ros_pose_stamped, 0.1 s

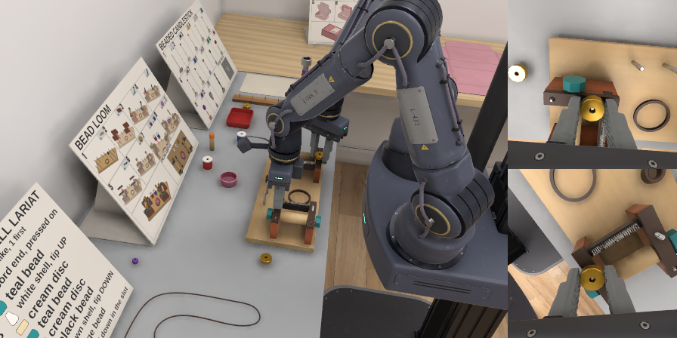R 300 -119 94, 0 0 -100, 88 -47 0, 26. L 381 81 94, 0 0 -100, 0 -100 0, 26. Base. Camera 324 891 813, 11 -78 -62, -98 -18 4
right_pose: {position: {x: 0.3004, y: -0.1189, z: 0.0937}, orientation: {x: 0.857, y: 0.515, z: 0.000, w: 0.000}}
right_gripper: {position: 0.0261}
left_pose: {position: {x: 0.3813, y: 0.0807, z: 0.0943}, orientation: {x: 1.000, y: -0.002, z: 0.001, w: 0.001}}
left_gripper: {position: 0.0257}
base: {forward: 0.0000, left: 0.0000, turn_left: 0.000}

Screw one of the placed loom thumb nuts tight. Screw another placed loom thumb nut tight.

right_pose: {position: {x: 0.3013, y: -0.1192, z: 0.0944}, orientation: {x: 0.964, y: 0.267, z: 0.000, w: 0.000}}
right_gripper: {position: 0.0001}
left_pose: {position: {x: 0.3823, y: 0.0805, z: 0.0937}, orientation: {x: 0.963, y: -0.270, z: 0.000, w: 0.001}}
left_gripper: {position: 0.0000}
base: {forward: 0.0001, left: 0.0001, turn_left: 0.000}
